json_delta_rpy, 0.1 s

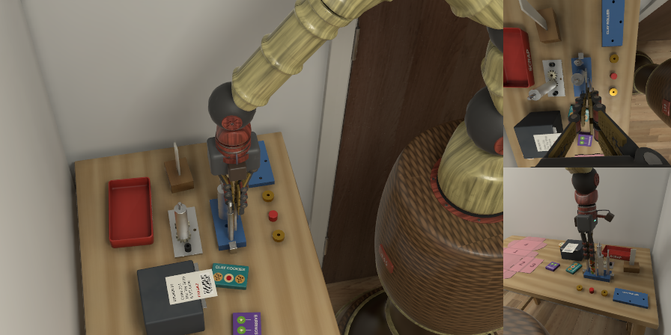R 482 -147 120, -1 0 -100, -99 14 1, 3. Camera 749 713 1359, -21 -59 -78, -95 32 0

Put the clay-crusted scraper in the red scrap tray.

{"arm": {"position": {"x": -0.3, "y": 0.4, "z": 12.8}, "grip": 0.00}}
